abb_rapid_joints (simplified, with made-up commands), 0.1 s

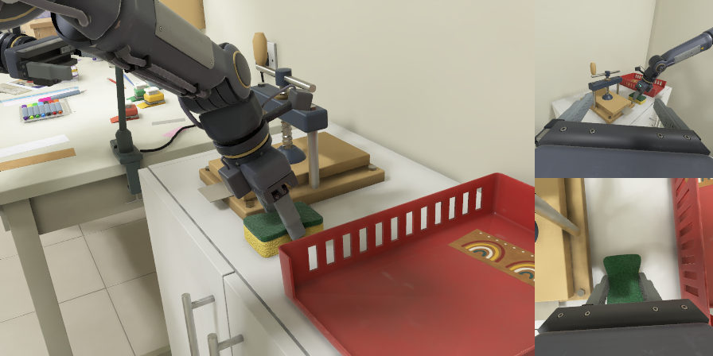R joints 5 44 22 92 119 -44 51, 584 -138 29, 35 0 -93, 0 -100 0, 51. L joints 25 9 -8 129 85 70 30, 426 198 211, 64 -76 -7, -77 -64 -1, 110. Torso joints 429. Camera 287 -719 396, 39 82 -42, 89 -46 -7
T_ROB_R: MoveAbsJ [5.1,44.2,22.3,92.1,119.0,-43.8,50.7], v10, fine, tool0;
T_ROB_R: g_MoveTo 51.4;
T_ROB_L: MoveAbsJ [25.2,9.2,-7.7,129.1,85.0,70.2,30.1], v10, fine, tool0;
T_ROB_L: g_MoveTo 110.0;
Set_torso [429.3];

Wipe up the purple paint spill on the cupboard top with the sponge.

T_ROB_R: MoveAbsJ [5.2,45.2,22.3,90.9,119.1,-43.9,50.1], v50, fine, tool0;
T_ROB_R: g_MoveTo 50.0;
